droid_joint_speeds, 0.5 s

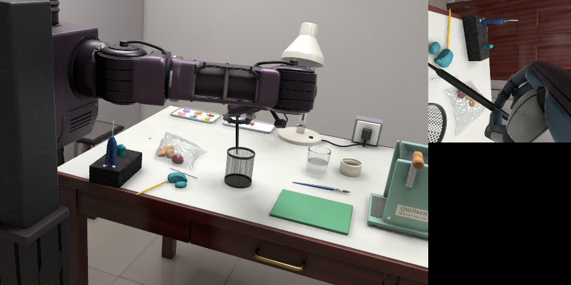R joints 91 72 -103 89 -31 56 46, 497 -262 196, 58 32 -75, -39 92 9, 1, tips 15 27 90, 17 43 91, 5 38 54, -9 35 48, -18 35 44. Torso joints 643. Camera -646 -590 585, 89 30 -36, 35 -93 8

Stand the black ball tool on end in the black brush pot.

[-0.22, -0.13, 0.25, -0.32, 0.41, -0.03, -0.81, 1.00, 0.000, 0.000, 0.000, 0.000, 0.000, 0.000, 0.000, 0.000, 0.000, 0.000, 0.000, 0.000, 0.000, 0.000, 0.000, 0.000]
